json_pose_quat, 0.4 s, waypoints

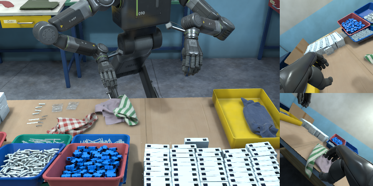R 243 -283 56, 53 -3 -85, 83 -16 53, 49, tips 15 15 124, 21 79 125, 4 79 126, -13 79 122, -28 81 110. L 492 -40 204, 11 -22 -97, -92 34 -18, 36, tips 15 -22 124, 21 -73 125, 4 -72 125, -12 -72 122, -27 -75 109. Base. Camera 1424 -715 808, -76 37 -53, 44 90 -1
{"right": {"position": [0.243, -0.283, 0.056], "rotation": [0.190, 0.735, 0.619, 0.201], "gripper": 0.049, "thumb": [0.015, 0.015, 0.124], "index": [0.021, 0.079, 0.125], "middle": [0.004, 0.079, 0.126], "ring": [-0.013, 0.079, 0.122], "little": [-0.028, 0.081, 0.110]}, "left": {"position": [0.492, -0.040, 0.204], "rotation": [0.018, 0.561, -0.818, 0.123], "gripper": 0.036, "thumb": [0.015, -0.022, 0.124], "index": [0.021, -0.073, 0.125], "middle": [0.004, -0.072, 0.125], "ring": [-0.012, -0.072, 0.122], "little": [-0.027, -0.075, 0.109]}, "base": [0.000, 0.000, 0.000]}

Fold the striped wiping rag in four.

{"right": {"position": [0.199, -0.248, 0.017], "rotation": [0.268, 0.706, 0.600, 0.265], "gripper": 0.050, "thumb": [0.015, 0.014, 0.124], "little": [-0.028, 0.082, 0.110]}, "left": {"thumb": [0.015, -0.021, 0.124], "ring": [-0.012, -0.073, 0.122], "little": [-0.028, -0.074, 0.109]}}
